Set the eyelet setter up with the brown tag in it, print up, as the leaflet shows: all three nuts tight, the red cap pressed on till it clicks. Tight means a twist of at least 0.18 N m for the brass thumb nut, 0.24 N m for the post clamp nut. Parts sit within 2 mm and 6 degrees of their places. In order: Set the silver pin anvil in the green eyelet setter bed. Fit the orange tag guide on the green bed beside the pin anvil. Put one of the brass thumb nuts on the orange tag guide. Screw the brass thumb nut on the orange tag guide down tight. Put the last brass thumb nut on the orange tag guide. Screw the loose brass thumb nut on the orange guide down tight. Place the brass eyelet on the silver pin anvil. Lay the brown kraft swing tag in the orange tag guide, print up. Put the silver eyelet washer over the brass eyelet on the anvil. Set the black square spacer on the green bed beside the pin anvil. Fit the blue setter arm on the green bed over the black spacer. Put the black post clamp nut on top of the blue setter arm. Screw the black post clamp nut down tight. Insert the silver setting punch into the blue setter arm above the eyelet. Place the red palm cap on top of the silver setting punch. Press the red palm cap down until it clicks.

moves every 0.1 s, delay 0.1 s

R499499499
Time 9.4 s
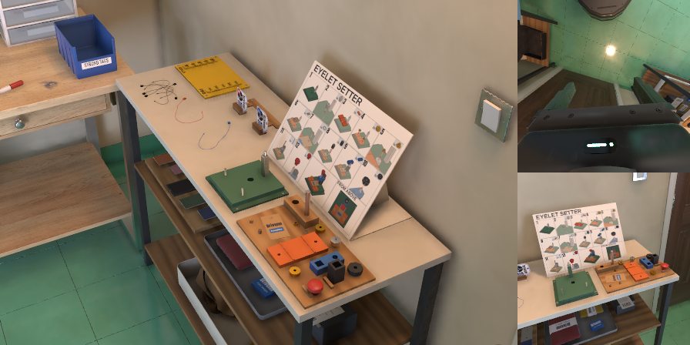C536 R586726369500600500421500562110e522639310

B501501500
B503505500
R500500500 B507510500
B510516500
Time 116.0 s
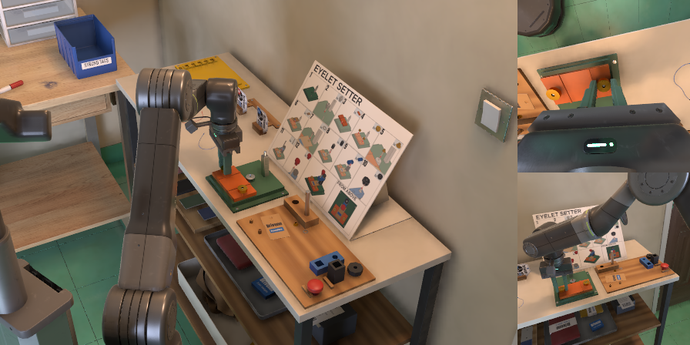C536 R477774627500600501466499594025e453671549

hold
R501499498500512500500
R501499498500522500500
R500499498500516500500
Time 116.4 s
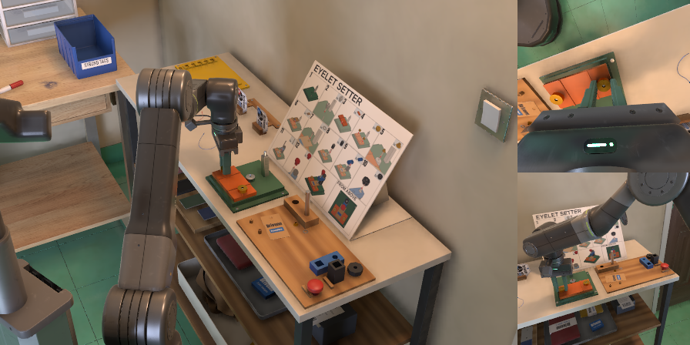C536 R477774627500600501478499598024e453671549

R500499498500506500500
hold
hold
R500499498500508500500
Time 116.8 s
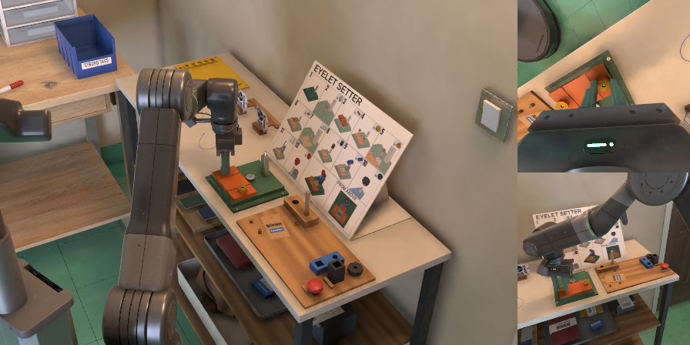C536 R477774627500600501493499600023e453671549

R500499498500514500510
R500499498500510500500
hold
R500499498500502500500
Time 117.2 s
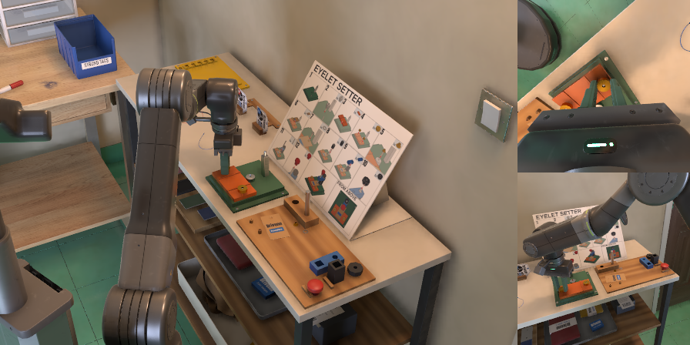C536 R477774627500600501504499600024e453671549

hold
hold
R500497499
R500491499
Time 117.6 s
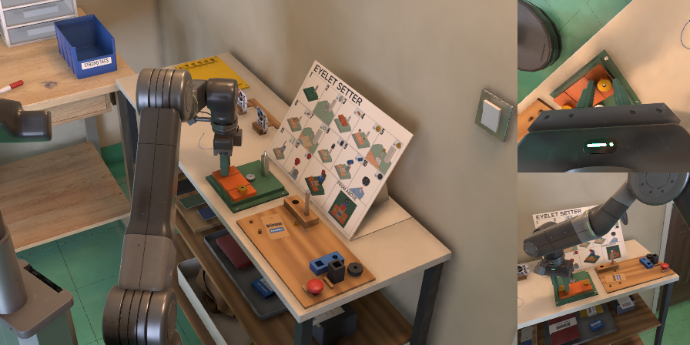C536 R477774627500600501506499600033e453671549

R502485497500498500500
R507486492500493500500
R511491487500487500500
R511495487500483500500
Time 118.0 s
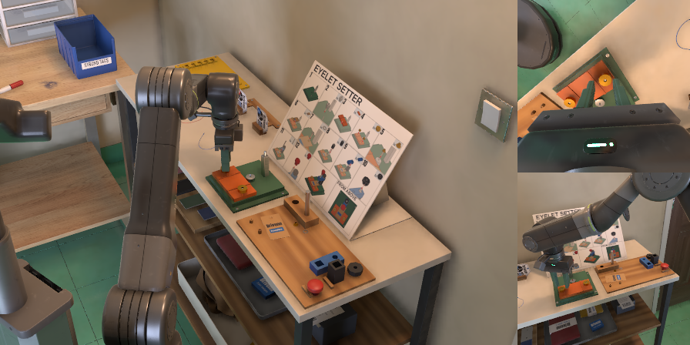C536 R479769626500600500501500600033e454669547

R509497489500482500500
R508499490500481500500
R507499491500481500500
R507499491500482500500
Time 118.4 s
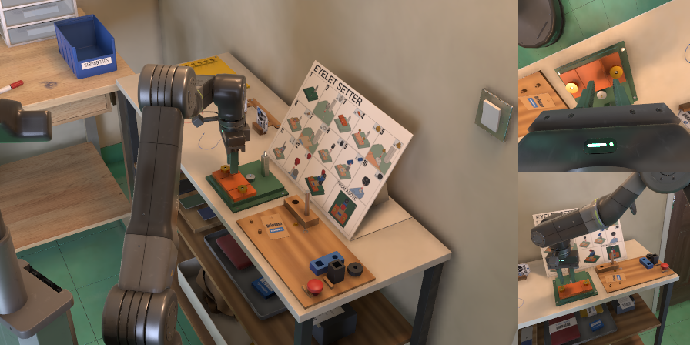C536 R483768621500600500474500597033e456666544

R507499491500482500500
R507499491500481500500
R507499491500481500500
R507500491500482500500
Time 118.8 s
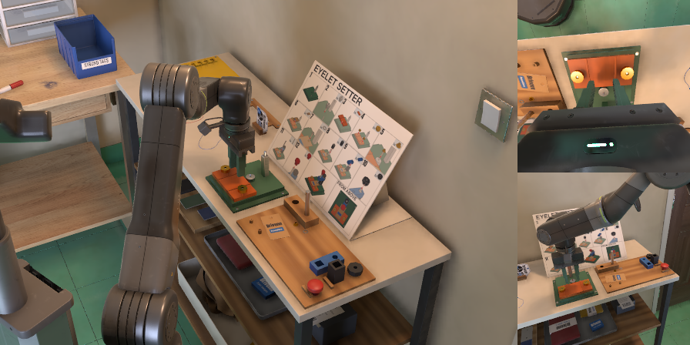C536 R486768618499600500448499585033e457664542

R507500491500482500500
R507500491500481500500
R507499491500481500500
R507499491500482500500
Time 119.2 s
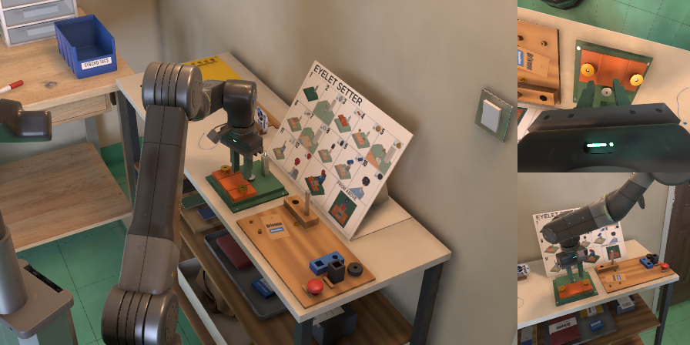C536 R489769614499600500426499567033e459663540

R507500491500482500500
R507500492500481500500
R507500492500481500500
R507500491500482500500
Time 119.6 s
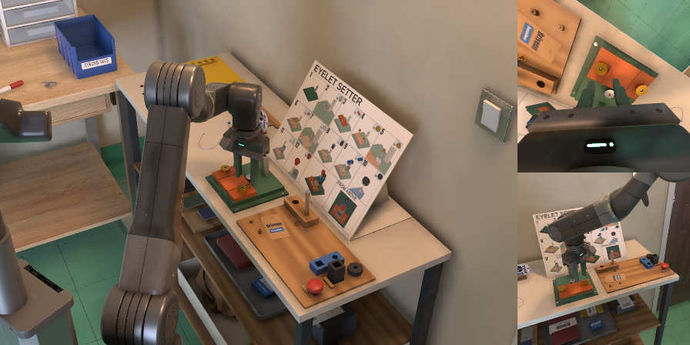C536 R492769611499600500410499543033e460662539

R507500491500482500500
R507499491500481500500
R507499491500481500500
R507500491501482500500
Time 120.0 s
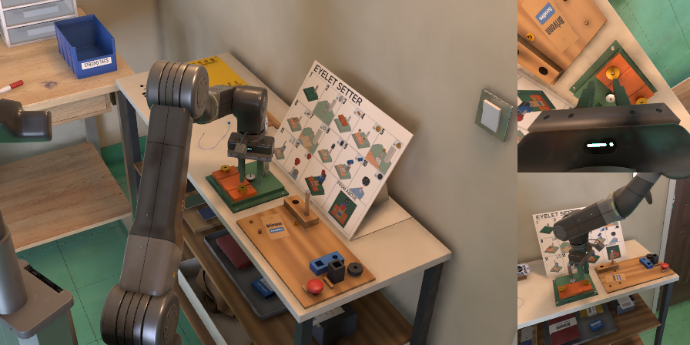C536 R495769608499600499401499516033e461661537

R507501491501482500500
R507500491500481499500
R507499492500481499500
R507500492500482500500
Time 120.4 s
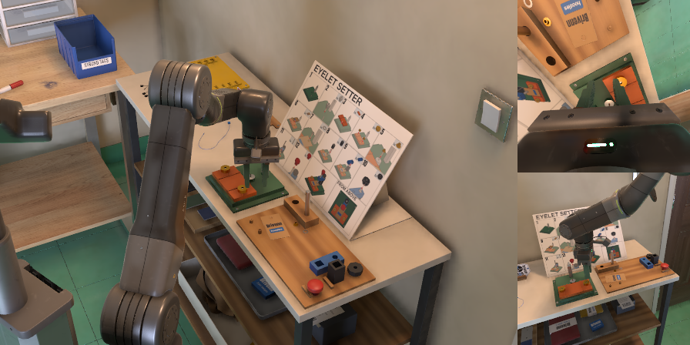C536 R498769604500600500401500487033e463660535

R507500491500482500500
R507500491500481500500
R507499491500481500500
R507500491500482500500
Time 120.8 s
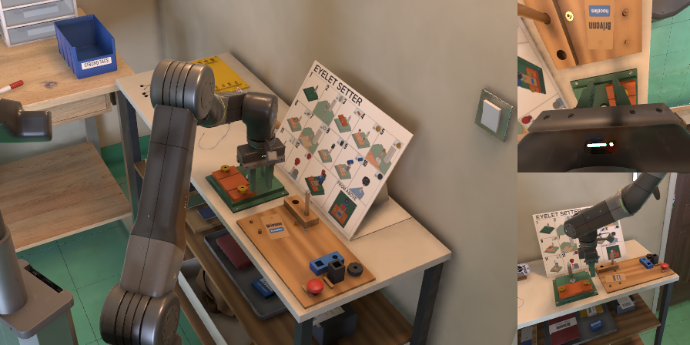C536 R501770601500600500409500459033e464659534

R507500492500482500500
R507500492500481500500
R507500491500481500500
R507500491500482500500
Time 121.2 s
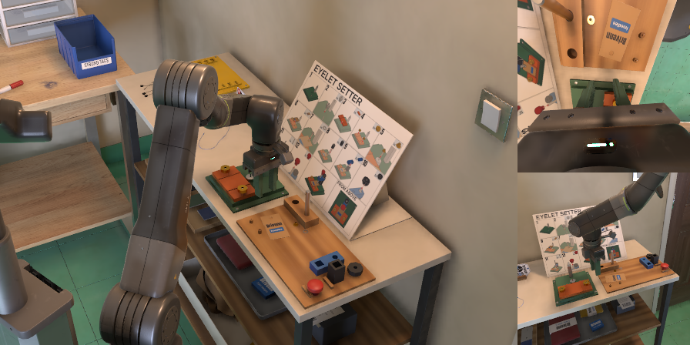C536 R504770598500600500424500435033e466658532

R506500491500482500500
R506500491500481500500
R507500492500481500500
R507500492501482500500
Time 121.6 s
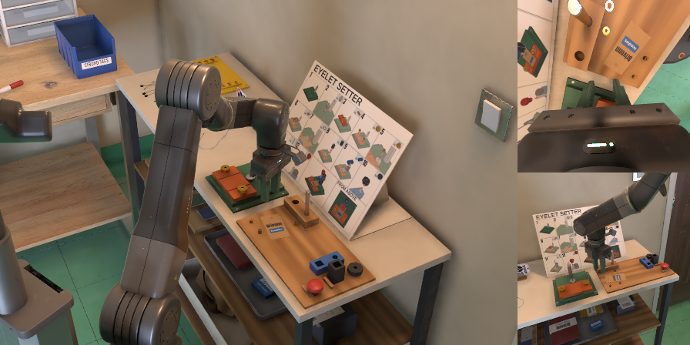C536 R507770594500600499446499416033e467658531

R507500492501482500500
R507499491500481500500
R507500491500481500500
R507500491500482500500
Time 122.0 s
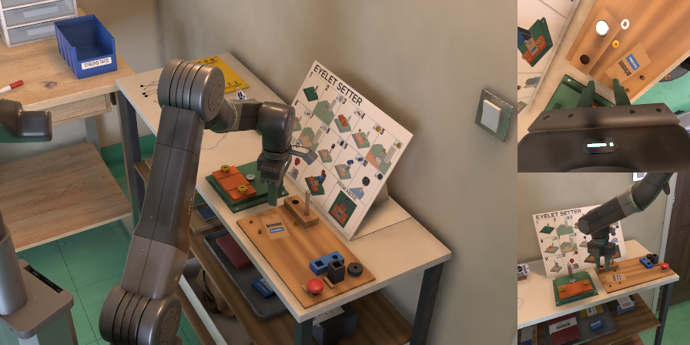C536 R511771591500600500472500404033e469657529

R506500491500482500500
R506500492500481499500
R507501492500481499500
R507501491500482500500
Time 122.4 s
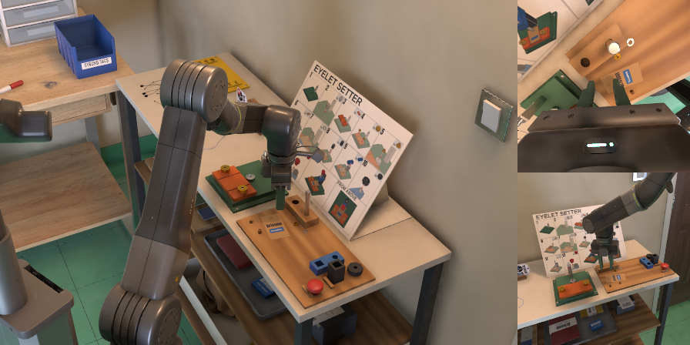C536 R514771588500600500500500400033e470656528

R507501491500482500487
R507500492500481500500
R507501491500481500500
R508502489500482500500
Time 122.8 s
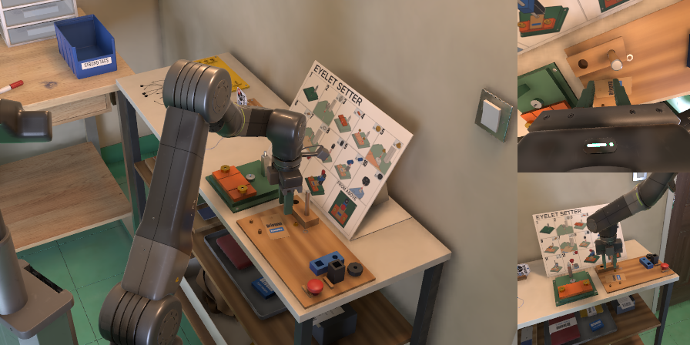C536 R517772584500600500528500404033e472656527

R509503488500483500500
R509506489500487500500
R508509491500493500500
R504506495500497500500
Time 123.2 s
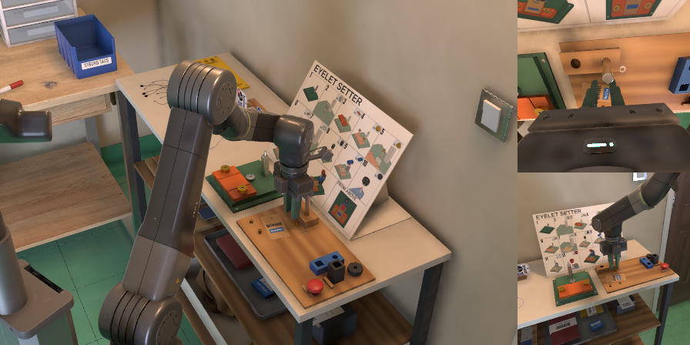C536 R521774580500600500551500414020e474656525

hold
hold
hold
R500500499
R500501499
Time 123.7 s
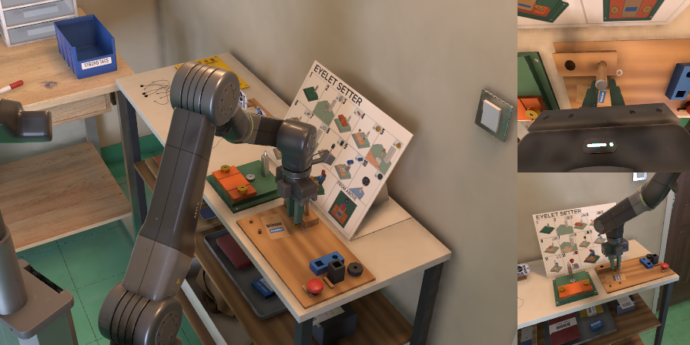C536 R522775579500600500553500415020e475657526

hold
R499500499
hold
hold
hold
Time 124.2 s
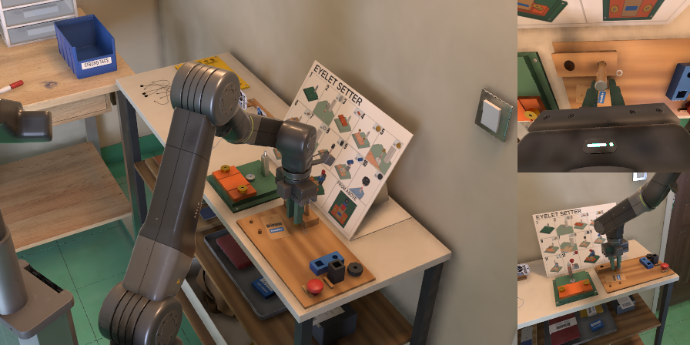C536 R522776578500600499553500415020e475657526

R500505500
R500511500
R500511500
R500507500
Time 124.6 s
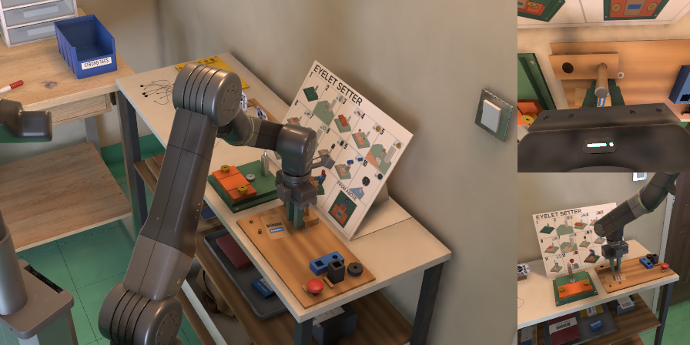C536 R522779579500600499553500415020e476658527

R500504499
R500502499
hold
hold
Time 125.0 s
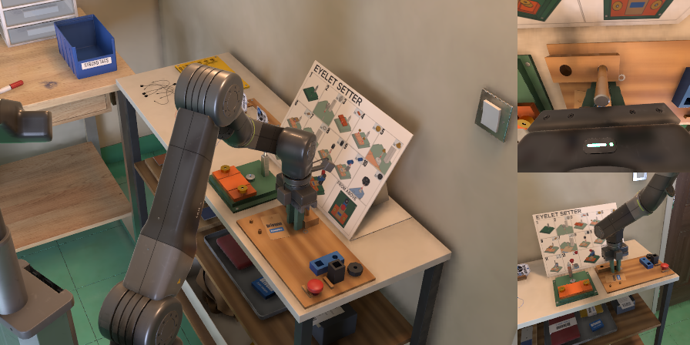C536 R522781579500600499553500415020e476659528

R499499499501500500480
hold
hold
hold
hold
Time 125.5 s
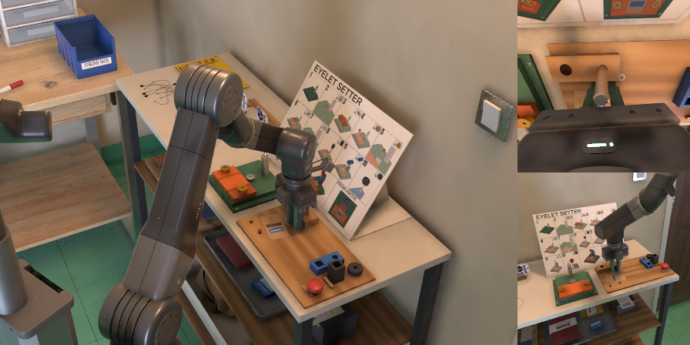C536 R522781579500600500553500415008e476659528

hold
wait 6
R499491500
R499483501
R496480504500502500500
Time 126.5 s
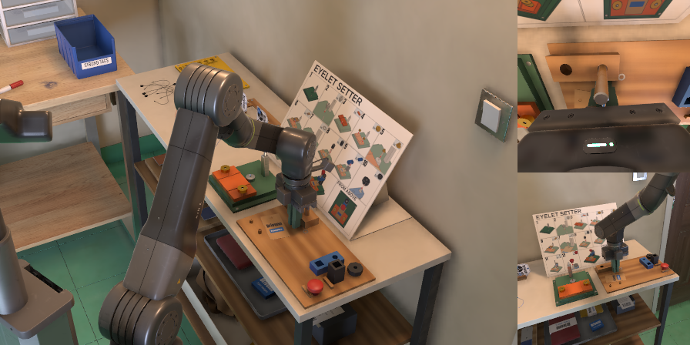C536 R522779579500600500553500415006e476658528

R493481509500506500500
R488484517500511500500
R484488524500514500500
R481492528500516500500
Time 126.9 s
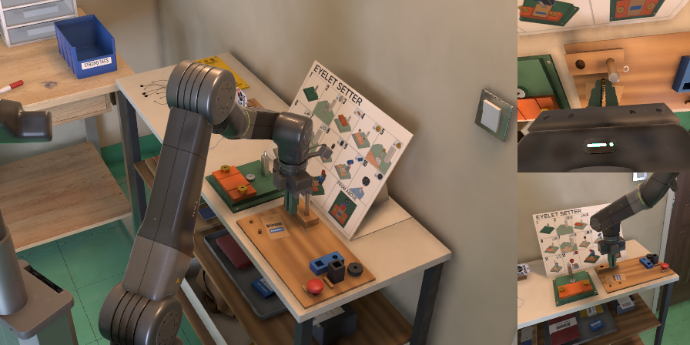C536 R519772583500600500545500411006e473656526

R480495529500518500500
R479497529500518500500
R479497530500518500500
R480497530500518500500
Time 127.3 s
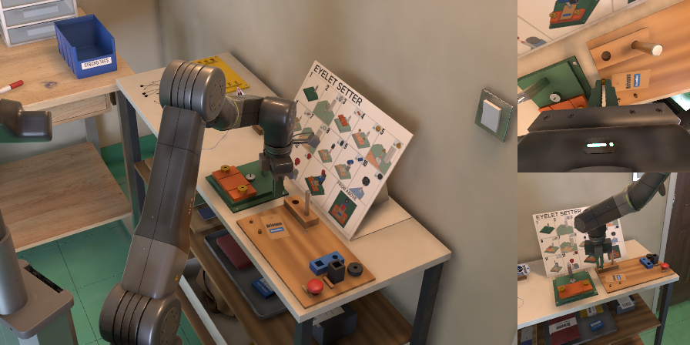C536 R510769596500600500520500402006e468659532

R480497530501518500500
R479498529501518500500
R479499529500518500500
R481501529500517500500
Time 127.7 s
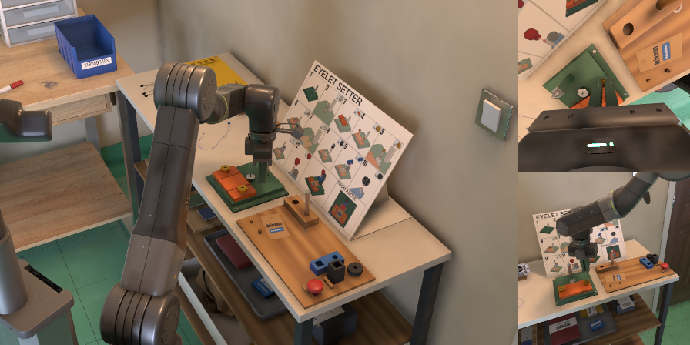C536 R501768610500600500493500400006e464663539

R482503527501514500500
R487506519501509500500
R493508510
R498505503
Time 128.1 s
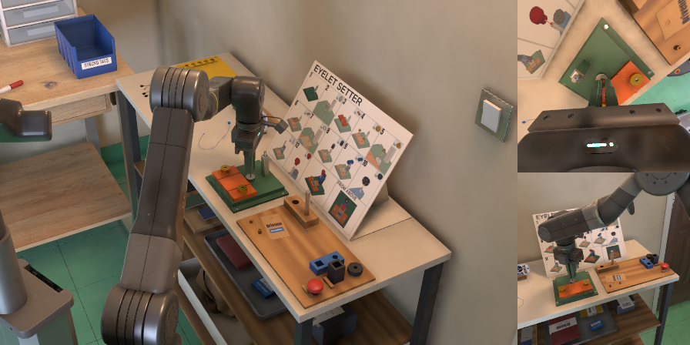C536 R494770622501600500472500404006e461669546

hold
hold
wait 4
R501499498
hold
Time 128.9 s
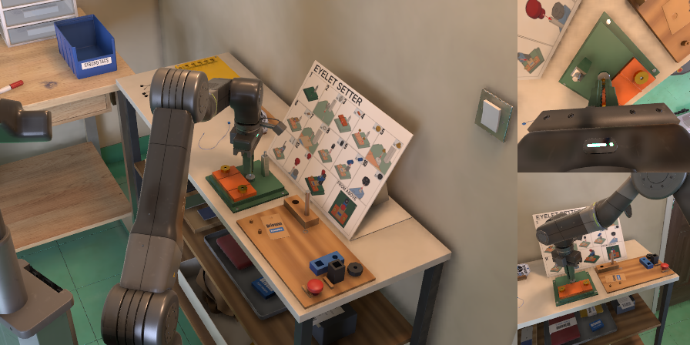C536 R493772623500600500472500404006e461670547

hold
hold
R500501498
R500502498
R500504499
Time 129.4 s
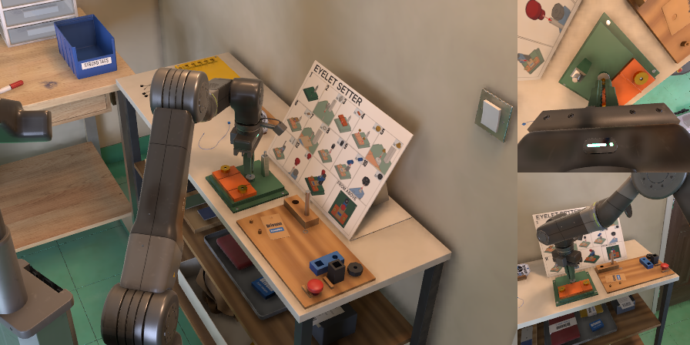C536 R493772622500600500472500404006e461670547

R500505499
R500506499
R500505498
hold
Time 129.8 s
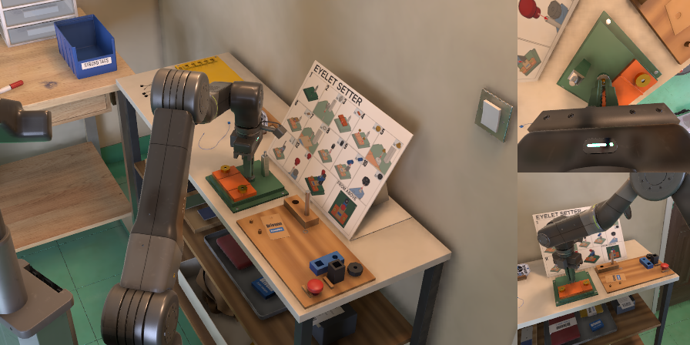C536 R493774622500600500472500404006e461671548

R500500499
hold
hold
R500499498500500500510
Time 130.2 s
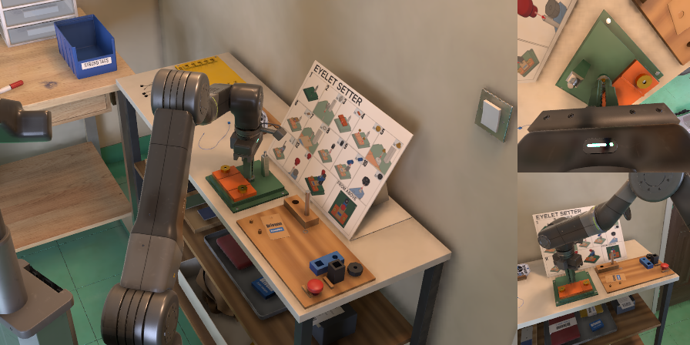C536 R493775622500600500472500404006e461671548

R500499498500500500507
hold
hold
hold
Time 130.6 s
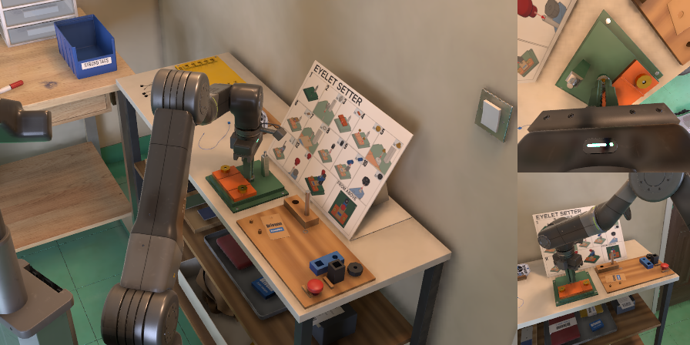C536 R493775622500600500472500404006e461671548

hold
R500497499500500500540
R500488499500500500540
R500478499500501500540
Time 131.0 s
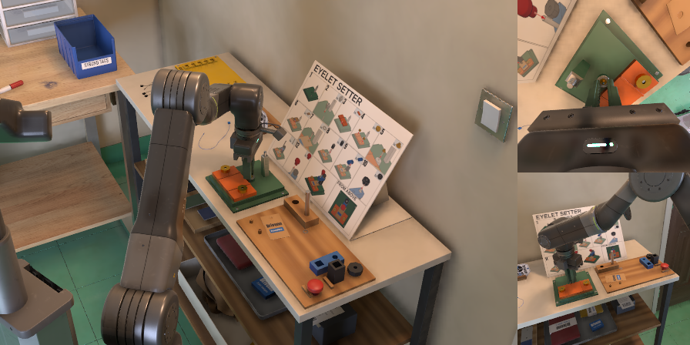C536 R493775622500600500472500404013e461671548

R500469498501503500540
R501465497500505501540
R503467493500510501527
R504474489500514500500
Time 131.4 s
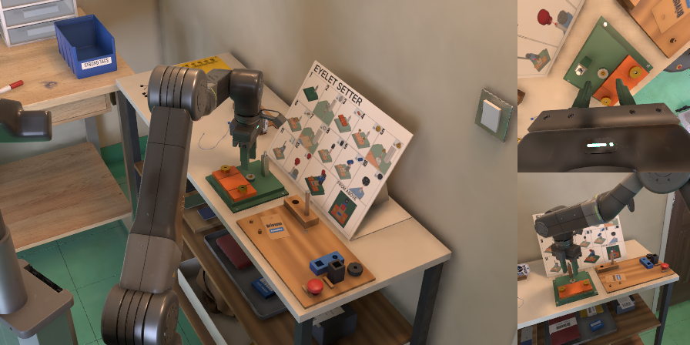C536 R493763622500600500468500405053e460667544

R505481485500514500500
R507490481500514500500
R509500477500515500500
R510506474500516500500
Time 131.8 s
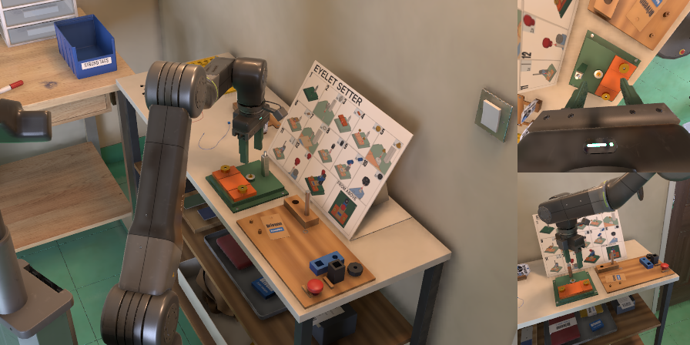C536 R495755616500600500449500414060e461661537

R510512473500518500500
R511514473500519500500
R510516473500518500500
R510516473500518500500
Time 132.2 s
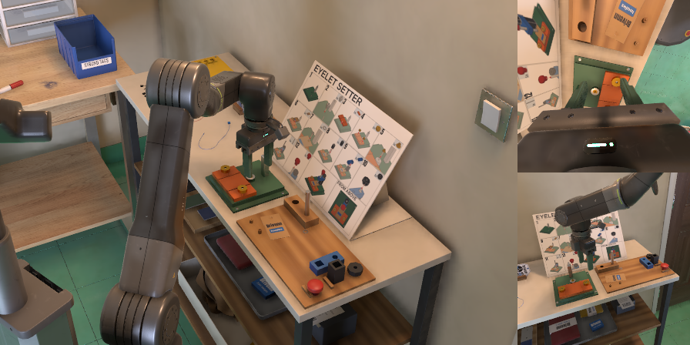C536 R500760605500600500428500431060e463657532

R510516473500519500500
R510516474499518500500
R510517474499518500500
R509518475500517500500
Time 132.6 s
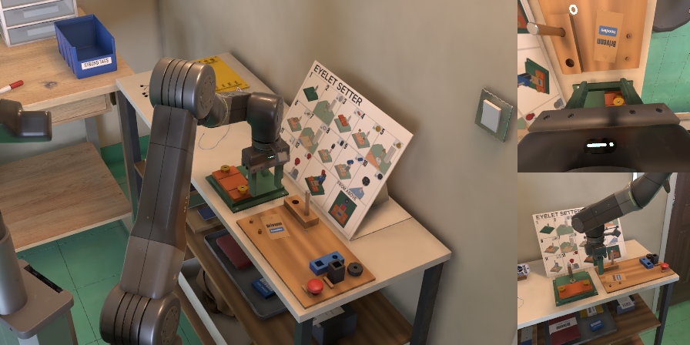C536 R504767594500600500411500454060e465656529

R507518480500512500500
R504516487500506500500
R502509493
hold
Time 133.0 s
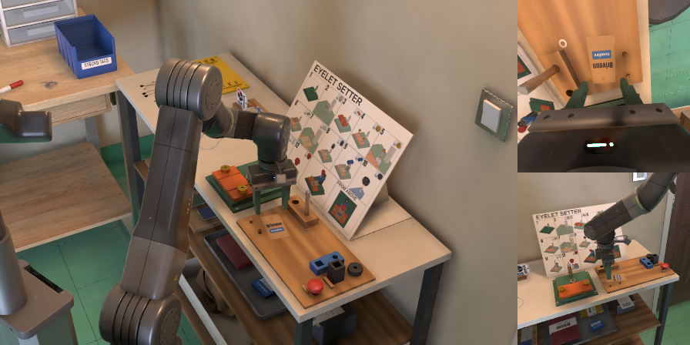C536 R508775585499600500404499471060e468656528

R500499499
hold
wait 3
R499500500
hold
